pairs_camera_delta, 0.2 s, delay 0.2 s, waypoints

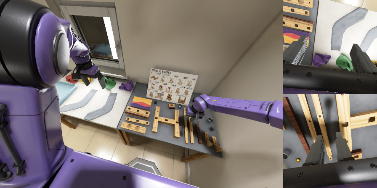R 341 181 679, 0 65 76, -97 -19 15, 28. L -267 -55 548, 0 64 77, -97 -18 15, 94. Base. Camera 788, 0 -64 -77

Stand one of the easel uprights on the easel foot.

R: position x=+28 y=+49 z=+50 rotation rx=+0.4 ry=-0.1 rz=-0.6 | L: position x=+0 y=+0 z=+0 | base forward=+0 left=+0 turn_left=+0.0
